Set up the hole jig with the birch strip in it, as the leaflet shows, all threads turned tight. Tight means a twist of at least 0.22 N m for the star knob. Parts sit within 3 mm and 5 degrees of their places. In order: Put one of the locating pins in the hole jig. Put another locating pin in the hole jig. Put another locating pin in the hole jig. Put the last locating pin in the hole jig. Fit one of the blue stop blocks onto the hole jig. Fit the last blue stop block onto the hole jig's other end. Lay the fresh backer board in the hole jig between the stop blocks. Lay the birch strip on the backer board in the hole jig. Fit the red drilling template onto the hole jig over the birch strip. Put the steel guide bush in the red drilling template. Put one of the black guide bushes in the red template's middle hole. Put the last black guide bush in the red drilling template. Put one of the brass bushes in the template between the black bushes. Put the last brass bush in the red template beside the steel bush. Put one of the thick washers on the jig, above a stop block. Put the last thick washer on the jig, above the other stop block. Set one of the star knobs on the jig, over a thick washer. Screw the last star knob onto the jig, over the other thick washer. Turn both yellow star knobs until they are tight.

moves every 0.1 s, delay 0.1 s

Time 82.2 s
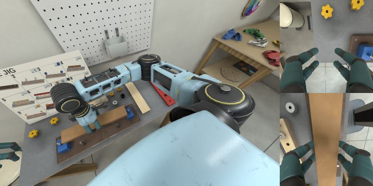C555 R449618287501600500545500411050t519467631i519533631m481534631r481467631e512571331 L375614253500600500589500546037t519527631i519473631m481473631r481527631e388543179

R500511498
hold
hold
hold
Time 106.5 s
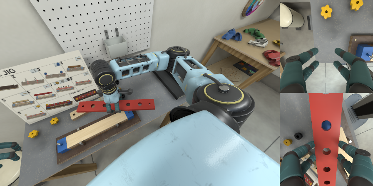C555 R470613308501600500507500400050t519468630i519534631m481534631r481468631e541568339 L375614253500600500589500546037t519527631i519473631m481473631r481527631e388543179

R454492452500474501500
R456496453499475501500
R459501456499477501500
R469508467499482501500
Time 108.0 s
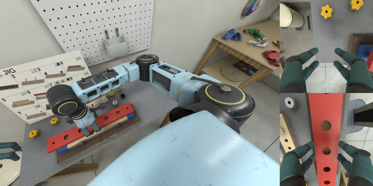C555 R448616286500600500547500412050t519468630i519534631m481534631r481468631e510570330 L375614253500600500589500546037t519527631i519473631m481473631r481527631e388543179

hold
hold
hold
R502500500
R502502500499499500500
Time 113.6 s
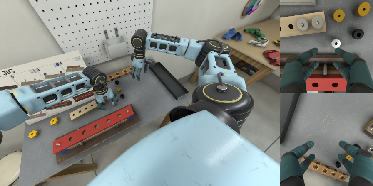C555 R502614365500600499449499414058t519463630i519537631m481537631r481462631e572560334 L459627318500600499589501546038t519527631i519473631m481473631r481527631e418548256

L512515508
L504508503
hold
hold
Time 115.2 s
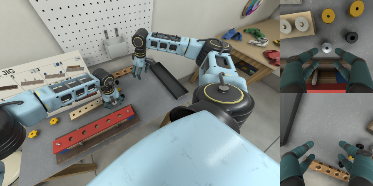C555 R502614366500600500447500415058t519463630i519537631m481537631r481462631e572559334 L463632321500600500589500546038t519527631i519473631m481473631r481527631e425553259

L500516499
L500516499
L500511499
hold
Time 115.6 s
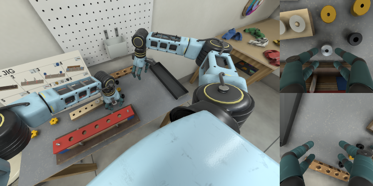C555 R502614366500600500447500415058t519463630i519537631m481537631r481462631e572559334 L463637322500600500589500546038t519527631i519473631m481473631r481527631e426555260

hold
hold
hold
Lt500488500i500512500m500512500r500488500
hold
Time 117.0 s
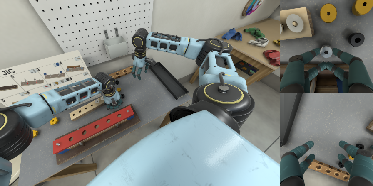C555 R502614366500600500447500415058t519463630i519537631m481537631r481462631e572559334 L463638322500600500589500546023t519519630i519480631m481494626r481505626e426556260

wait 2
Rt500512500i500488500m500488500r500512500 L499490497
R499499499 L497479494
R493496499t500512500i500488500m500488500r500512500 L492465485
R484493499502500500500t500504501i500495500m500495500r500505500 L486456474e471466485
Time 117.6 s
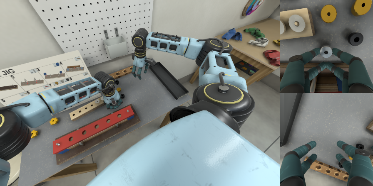C555 R502614366500600500447500415042t519472631i519530631m481530631r481470631e572559334 L463636321500600500589500546023t519519630i519480631m481494626r481505626e425555259

R469497500503500499500t500504499i500492498m500492498r500508498 L478456461
R455504501505500499500t500504500i500496500m500496500r500504500 L472461449
R443513502506500498500t500504500i500496500m500496500r500504500 L467469441
R437519503507500498500t500501500i500498500m500498500r500502500 L465476437
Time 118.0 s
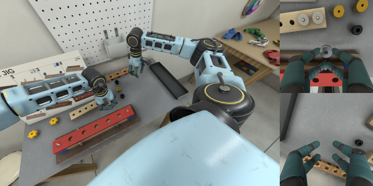C555 R495613367501600502448502415028t519478630i519522630m481522630r481478630e565560337 L458623312500600502589500546023t519519630i519480631m481494626r481505626e414544253

R434523502507500498500t500508497i500487496m500487496r500513496 L464481435
R435527502508500499500t500502499i500496499m500496499r500504499 L464484434498500500500
R439530502508500499500t500507498i500490497m500490497r500510497 L465488435
R446532502507500499500t500497502i500505502m500506502r500495502 L468493438
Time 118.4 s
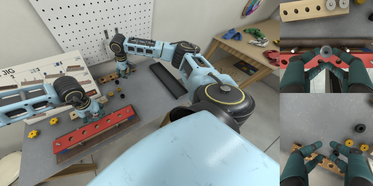C555 R476620368504600508448509415014t519484629i519514629m481514629r481486629e547565340 L447616293500600502589499546023t519519630i519480631m481494626r481505626e399536237

R460530501 L474502450e478497455
R473526500504500500500 L482509464
R486518500t500498501m500503501 L490509480
Ri500502501 L497506490
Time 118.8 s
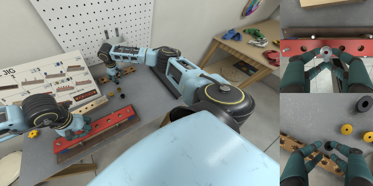C555 R461630370506599513448514416020t519481631i519518630m481518630r481482630e531569338 L438616277500600501589499546023t519519630i519480631m481494626r481505626e392535222

hold
hold
L500500499
hold
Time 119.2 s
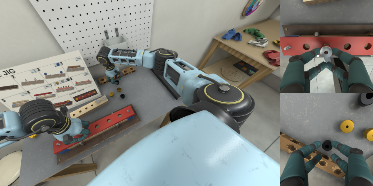C555 R459633370505599515447515416023t519481631i519520631m481519631r481481631e529570337 L437618274500600500589500546023t519519630i519480631m481494626r481505626e390536220

hold
hold
R502500499
L501500500
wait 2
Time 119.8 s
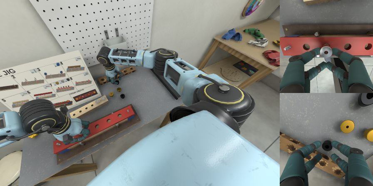C555 R460633370505599515447515416023t519481631i519520631m481519631r481481631e530570337 L437618274500600500589500546023t519519630i519480631m481494626r481505626e391536220

hold
R501499499500500501500
R501501499500499504500 L501501499
R502503499499499508500 L502503499
R503505499499499510500 L502505499
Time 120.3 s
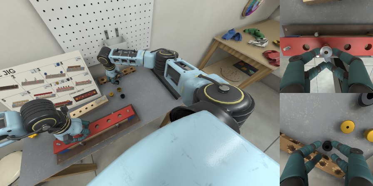C555 R460633370504599515447515416023t519481631i519520631m481519631r481481631e531570337 L437618275500600500589500546023t519519630i519480631m481494626r481505626e391536220

R503506499499499510500 L502505499
R502507499 L501505499
R501507499 L501504499
R501507499 L500504499
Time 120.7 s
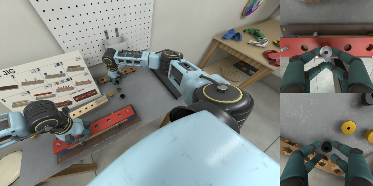C555 R460635369494599514447509415023t519481631i519520631m481519631r481481631e536572338 L437620275500600500589500546023t519519630i519480631m481494626r481505626e391537221

R500506499 L500505499
R501506499 L500506499
R501506499 L501506499
hold
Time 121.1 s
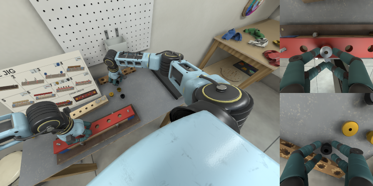C555 R460637369493599514447508415023t519481631i519520631m481519631r481481631e536573337 L437621275500600500589500546023t519519630i519480631m481494626r481505626e391538221

hold
hold
L500500499
hold
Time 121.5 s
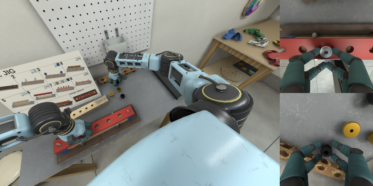C555 R460639369493599514447508415023t519481631i519520631m481519631r481481631e536573337 L437622275500600500589500546023t519519630i519480631m481494626r481505626e391538222

hold
Rt500505500i500495500m500496501r500504501 Lt500491498i500515495m500505498r500495498
Lt500499500i500499500m500501500r500501500
Rt500506500i500495500m500495500r500504500 Lt500502500i500498500m500498500r500502500
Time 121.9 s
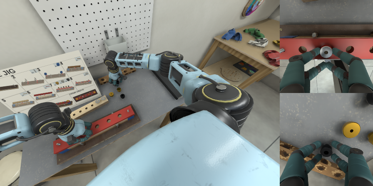C555 R460639370493599514447508415021t519482631i519519631m481519631r481481631e536573337 L437623275500600500589500546024t519520631i519480631m481494626r481506626e391538222

Rt500505500i500495500m500494500r500506500 Lt500504500i500496500m500496500r500504500
Rt500503500i500497500m500496500r500504500 Lt500507500i500494500m500488502r500512502
Rt500504499i500494498m500494498r500506498 Lt500507500i500494500m500485503r500515503
Rt500506497i500490496m500490496r500510496 Lt500503500i500497500m500486503r500514503
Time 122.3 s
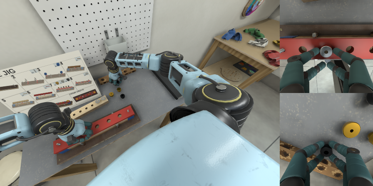C555 R460639370493599514447508415009t519488631i519513631m481513631r481487631e536573337 L437623275500600500589500546033t519524631i519475631m481489627r481511627e391538222

Rt500504498i500493497m500493497r500507497 Lm500490503r500510503
Rt500504499i500493498m500493498r500507498 Li500501500m500494502
R500499499t500504499 Lm500496501r500504501
Rm500493498
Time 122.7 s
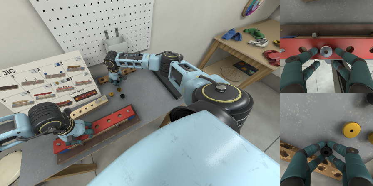C555 R460639369493599514447508415004t519490630i519510630m481510630r481490630e536573337 L437623275500600500589500546039t519527631i519472631m481475631r481525631e391538222

Rm500493497r500507497
hold
hold
R500491497m500495498r500506498 L497491498
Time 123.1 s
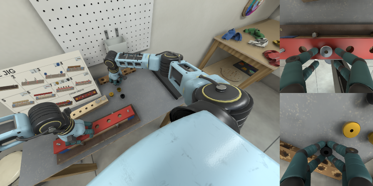C555 R460639370493599514447508415003t519491630i519510631m481509631r481490630e536573337 L437623275500600500589500546038t519527631i519473631m481473631r481527631e391538222

R500482493 L491483496
R498472481 L477478491500498500500
R496467467e505489504 L463479486
R493469452499500500500e503491503 L450484481500496500500
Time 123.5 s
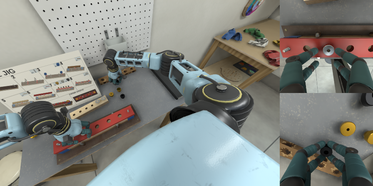C555 R460635368493599514447508415003t519491630i519510631m481510630r481490631e537572337 L435619274500600500589500546038t519527631i519473631m481473631r481527631e390537218

R492474442i500493497m500494497r500507497e499494502 L442488479500496500500
R491480436 L438493478500496500500
R492484433498500499500 L436496478500496500500
R492487431 L435497477499495501500e499507456
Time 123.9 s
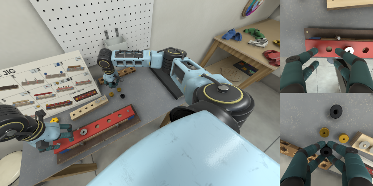C555 R458626352493599514447508415003t519491630i519510631m481510630r481490630e538570339 L418614269501600501587499550038t519527631i519473631m481473631r481527631e386537202

R492488431 L435498477499495501500e501506461
R491489430498500499500t499505498i500492496m500493497r500507497 L435498477499495501500
R491489430r500508497 L436498477500496501500
R491489430498500499500 L435498477500496501500
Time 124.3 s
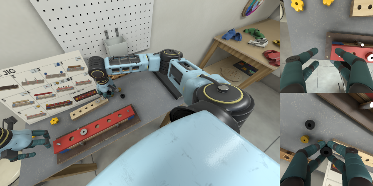C555 R455622332493599513447507415003t519491630i519510630m481510630r481490630e534571338 L398614262501600500584499554038t519527631i519473631m481473631r481527631e386539188

R491489431m500492497 L436498477500496501500
R492490431498500499500i500492497 L438499478499496501500
R492491432t500506498 L443500480499496501500
R493492435 L454503484499496502500
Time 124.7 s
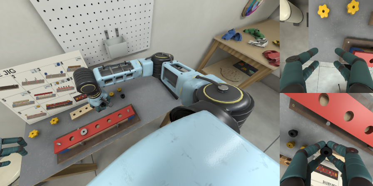C555 R452619310494599512447507415003t519491630i519509630m481509630r481490630e525573335 L378613255501600501582499558038t519527631i519473631m481473631r481527631e388542181

R493495440t500505498e463498484 L466504488
R495500451499500500500e470492488 L480504493e500499502
R497504465t499503498i500493497m500494498r500507497e478492491
R499504480r500506497e488495495
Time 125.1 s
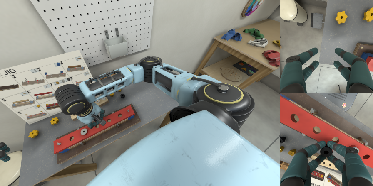C555 R449617291495599511447506415002t519491630i519510630m481509630r481491630e513573330 L365614251501600500580500560038t519527631i519473631m481473631r481527631e388543179

Rm500495498
Rt500505499i500492497m500492497r500507497 L502499500500500500500
R501500499499500500500t500505498i500491496m500491496r500508496
hold
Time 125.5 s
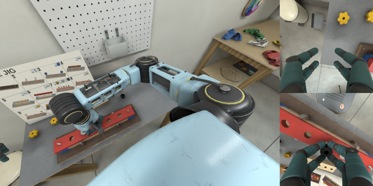C555 R448618286495599510447506415003t519491630i519510630m481510631r481491630e510572329 L364615251500600500580500560038t519527631i519473631m481473631r481527631e388543180

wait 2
Rm500491496r500509496 L501499500
hold
R502499501
hold
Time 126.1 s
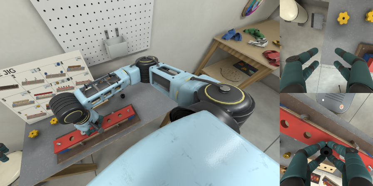C555 R448619286495599510447506415002t519491630i519509630m481509630r481491630e510572329 L364615251500600500580500560038t519527631i519473631m481473631r481527631e388543180

hold
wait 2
R501501499
R501503499
R501504499
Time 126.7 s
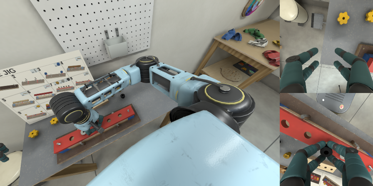C555 R449619286495599510447506415002t519491630i519509630m481509630r481491630e510572329 L364615251500600500580500560038t519527631i519473631m481473631r481527631e388543180

R502505500
R502506500
R502506500
R502507500
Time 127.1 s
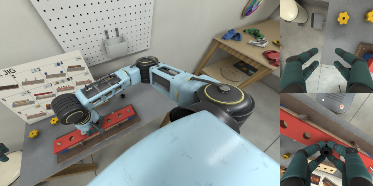C555 R449620286495599510447506415002t519491630i519509630m481509630r481491630e511573329 L364615251500600500580500560038t519527631i519473631m481473631r481527631e388543180

R501507500
R501506500
R501499500
hold
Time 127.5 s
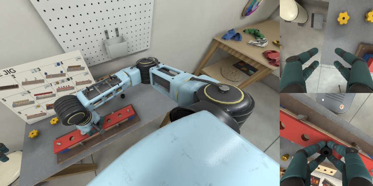C555 R449622286495599510447505415002t519491630i519509630m481509630r481491630e511573329 L364615251500600500580500560038t519527631i519473631m481473631r481527631e388543180

hold
hold
hold
hold
hold
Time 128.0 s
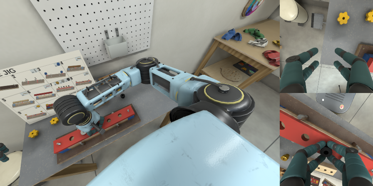C555 R449622286495599510447506415002t519491630i519509630m481509630r481491630e511573329 L364615251500600500580500560038t519527631i519473631m481473631r481527631e388543180

Rt499503498i500494497m500493497r500507497
Rt499497500i500501499m500501499r500499499
R501498500t500491501i500508501m500508501r500492501
R501497500t500490501i500510501m500510501r500490501
R501492500t500491501i500510501m500510501r500490501
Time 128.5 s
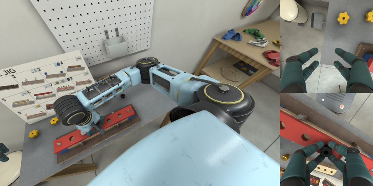C555 R449622286495599510447506415012t519486630i519513630m481513630r481487630e511573329 L364615251500600500580500560038t519527631i519473631m481473631r481527631e388543180

R502488500t500496501i500506501m500506501r500495501
R502484500t500499500i500502500m500502500
R502483500t500501500
R501487500r500501500
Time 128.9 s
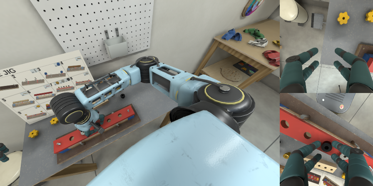C555 R449618286495599510447506415024t519480631i519520631m481520631r481480631e511572329 L364615251500600500580500560038t519527631i519473631m481473631r481527631e388543180

hold
hold
hold
hold
R504495506500497500500t500492500i500507500m500507500r500493500 Lt500495500i500505500m500505500r500495500
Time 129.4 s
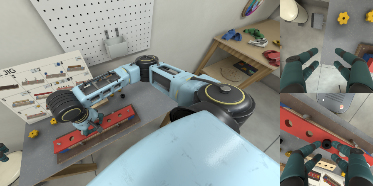C555 R449616286495599510447506415023t519481631i519520631m481520631r481480631e510571329 L364615251500600500580500560038t519527631i519473631m481473631r481527631e388543180

R507492515499494500500
R513494531499488499500m500506500 Lt500495500i500505500r500495500
R518500545498484498500r500497500 Lt500495500i500505500m500505500r500495500
R522507556498479498500 Lt500498500i500502500m500502500r500498500
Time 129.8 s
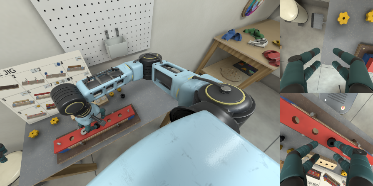C555 R451614292495599508454505412037t519473631i519526631m481526631r481474631e513570332 L364615251500600500580500560028t519522631i519478631m481478631r481522631e388543180

R524512562497477498500 Lt500497500i500506499m500506499r500494499
R525516564497476498500 Li500502500m500502500r500498500
R526518565498476497500 Lt500497499i500505499m500504499r500495499
R526520565498476497500 Lt500501500i500499500m500499500r500501500
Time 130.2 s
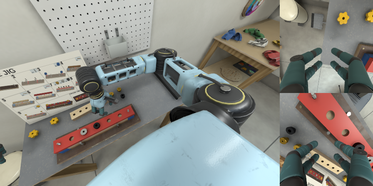C555 R457618310495600503477502403038t519473631i519527631m481527631r481473631e528569338 L364615251500600500580500560020t519519631i519482631m481482631r481518631e388543180

R525521564499476497500 Lt500500501i500499500m500500501r500500501
R524524561499477497500 Lt500500501r500501501
R522526555499479497500
R517526541500484498500
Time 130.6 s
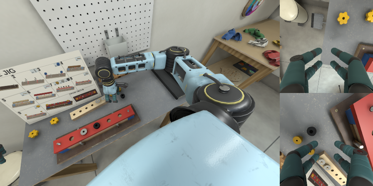C555 R465625330498600500502500400038t519473631i519527631m481527631r481473631e541568339 L364615251500600500580500560020t519518631i519482631m481482631r481518631e388543179

R512524527500489499500
R507516514
R504509506
hold
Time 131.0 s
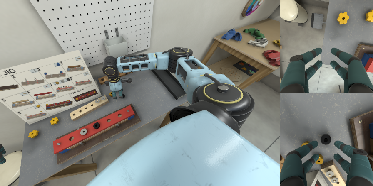C555 R468632339500600499514499401038t519473631i519527631m481527631r481473631e545569339 L364615251500600500580500560020t519518631i519482631m481482631r481518631e388543179

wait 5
R500499499 L502499500
hold
hold
hold
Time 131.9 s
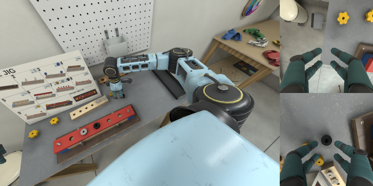C555 R468632339500600500514500401038t519473631i519527631m481527631r481473631e545569339 L364615251500600500580500560020t519518631i519482631m481482631r481518631e388543180

R501506499 L501499499
R501512499
R501516499
R501516500
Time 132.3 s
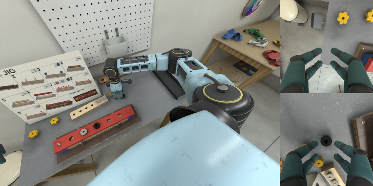C555 R468635339500600500514500401038t519473631i519527631m481527631r481473631e545570339 L364615251500600500580500560020t519518631i519482631m481482631r481518631e388543179

R501511500
hold
R501502499
hold
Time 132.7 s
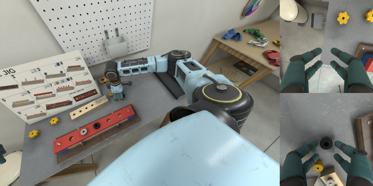C555 R468638339500600500514500401038t519473631i519527631m481527631r481473631e545572338 L364615251500600500580500560020t519518631i519482631m481482631r481518631e388543179

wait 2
Rt500512500i500489500m500488500r500513500
hold
Rt500512500i500489500m500488500r500512500
Rt500502498i500495498m500497498r500504498
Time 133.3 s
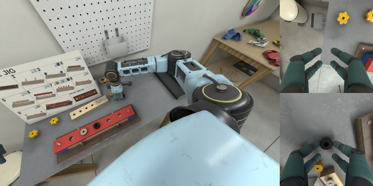C555 R468638339500600500514500401026t519480632i519522631m481519631r481481632e545572338 L364615251500600500580500560020t519518631i519482631m481482631r481518631e388543179

Rt500508496i500485494m500490495r500510495
Rt500515493i500476489m500483491r500518490
Rt500517493i500475489m500482491r500518490
Rt500519493i500473488m500486493r500514493
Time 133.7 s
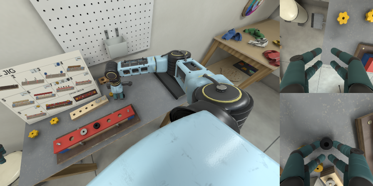C555 R468638339500600500514500401024t519480631i519520631m481508627r481493627e545572338 L364615251500600500580500560020t519518631i519482631m481482631r481518631e388543179

Rm500488494r500512494
hold
hold
R501490499
R501480495e499490503
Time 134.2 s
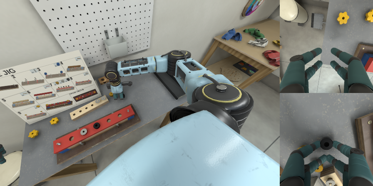C555 R468638339500600500514500401023t519481630i519520631m481506626r481495626e545572338 L364615251500600500580500560020t519518631i519482631m481482631r481518631e388543179

R502466486
R502458474
R503456460
R503459448500500499500
